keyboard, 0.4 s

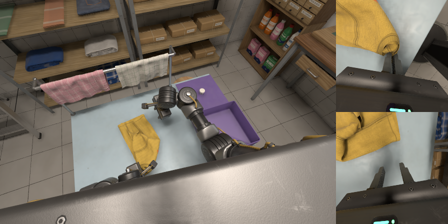R -53 707 405, -24 95 20, -41 -29 86, 41. L -121 757 104, 1 96 27, 44 24 -87, 5. Base. Head -12 60. Camera 788, 0 87 50, 100 0 0

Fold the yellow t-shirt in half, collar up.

R> a13 s17 k1 l1 z3 L> f2 x5
